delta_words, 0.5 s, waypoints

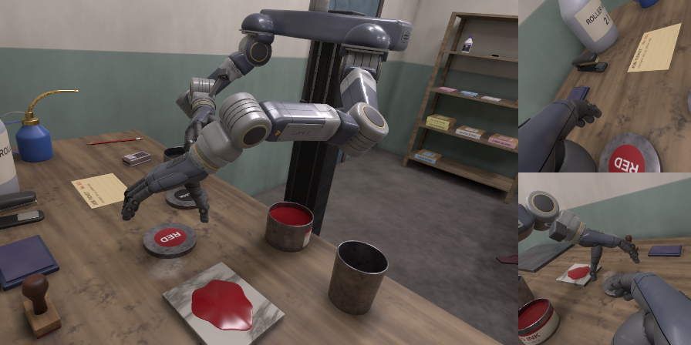R -60 281 716, 64 59 -49, -55 -9 -83, 96, tips 15 -18 120, 21 111 121, 4 112 122, -13 113 118, -28 110 98. L -131 337 509, -5 100 2, 100 5 2, 96, tips 15 19 119, 21 -113 120, 4 -113 121, -13 -114 118, -29 -111 97. Camera 1280, 5 41 91, 99 -11 0

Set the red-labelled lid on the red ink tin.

R right 0t500500500i500500500m500500500r500501500l500500500 L left 1 down 56 tipaway 0t500501500i500500500m500500500r500500500
